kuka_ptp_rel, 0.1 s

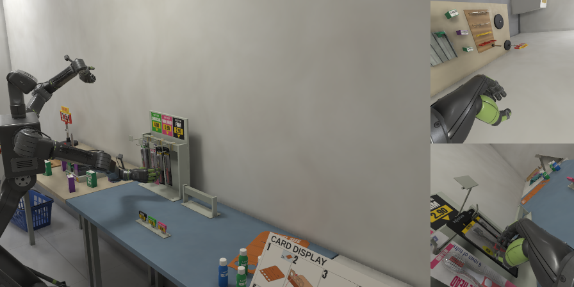R joints 68 -2 -114 58 -8 -94 -153, 657 -34 160, 99 17 -2, 17 -98 7, 16, tips 15 30 124, 21 62 126, 4 61 126, -13 55 122, -27 57 109. L joints 135 61 -95 96 40 -115 -151, 458 533 647, 71 69 15, 30 -48 83, 28, tips 15 -25 124, 21 -68 125, 4 -68 125, -13 -69 121, -27 -70 110. Torso joints 444. Base. Camera -7 -2064 863, 43 86 -26, 89 -45 -1

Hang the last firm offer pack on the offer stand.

R: PTP_REL {A1 -0.16, A2 0.16, A3 0.76, A4 -0.18, A5 -0.62, A6 0.34, A7 -0.50}
R: GRIP(0.7)
L: GRIP(28.1)
